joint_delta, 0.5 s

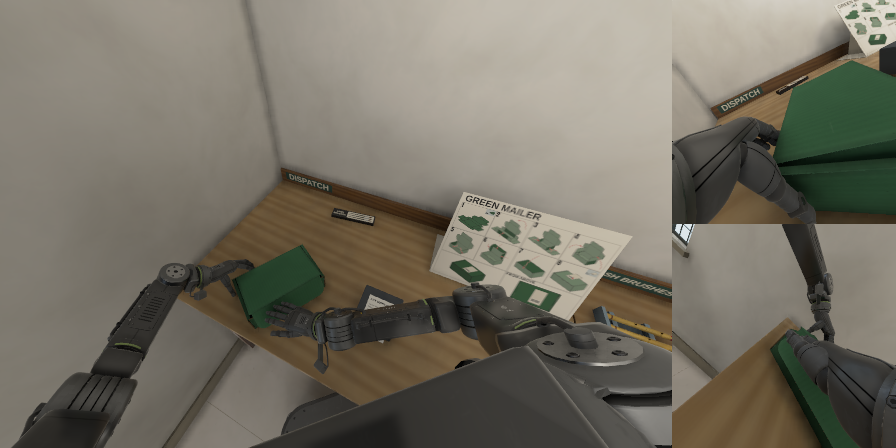R joints 28 32 -86 107 -3 -38 47, 343 38 52, 13 17 -98, 60 77 22, 25, tips 47 87 62, 22 120 81, 4 129 86, -19 120 84, -33 103 71. L joints 31 27 -34 54 92 -56 -57, 547 176 51, -13 -36 -92, -69 71 -17, 81, tips 12 10 103, 19 -82 106, 3 -89 105, -11 -90 102, -24 -88 86. Torso joints 864. Base. Head -16 49. Camera 128 -21 731, 63 -18 -75, -28 -96 0

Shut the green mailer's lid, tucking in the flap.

R552504503551573445480500t500500500i500500500m500500500r496502497l500500500 L501499499497501496495499t500501500i501507501m500500500l501501501 E499500
